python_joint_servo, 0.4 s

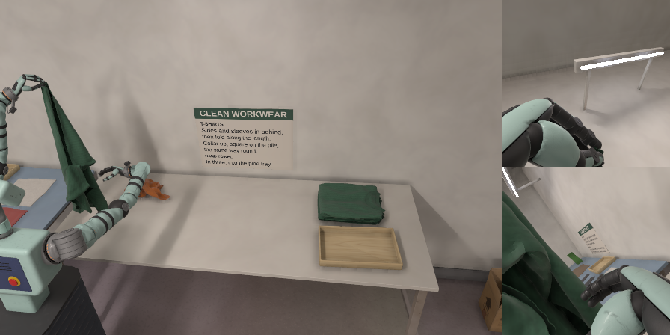R joints 74 24 -6 30 149 -118 43, 584 -93 359, -68 71 -15, 72 69 0, 51, tips 13 7 104, 17 71 106, 4 72 106. L joints 114 26 -2 61 68 -60 20, 530 11 882, 67 -69 -26, -18 19 -96, 0, tips 12 -31 105, 18 -44 106, 3 -41 107. Torso joints 291. Base. Camera -911 -1150 1449, 82 16 -55, 15 -99 -6
right.servo_j([1.289, 0.414, -0.110, 0.531, 2.607, -2.057, 0.755])
right.gripper.move(0.051)
right.move_thumb(0.013, 0.007, 0.104)
right.move_index(0.017, 0.071, 0.106)
right.move_middle(0.004, 0.072, 0.106)
left.servo_j([1.996, 0.448, -0.038, 1.060, 1.193, -1.041, 0.356])
left.gripper.move(0.000)
left.move_thumb(0.012, -0.031, 0.105)
left.move_index(0.018, -0.044, 0.106)
left.move_middle(0.003, -0.041, 0.107)
torso.move(0.291)
base.move(0.000, 0.000, 0.000)

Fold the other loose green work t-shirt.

right.servo_j([1.210, 0.413, -0.116, 0.701, 2.583, -1.987, 0.799])
right.move_middle(0.004, 0.071, 0.106)
left.servo_j([1.997, 0.448, -0.038, 1.061, 1.192, -1.041, 0.357])
left.move_thumb(0.019, -0.071, 0.078)
left.move_index(0.015, -0.016, 0.088)
left.move_middle(0.005, -0.024, 0.095)
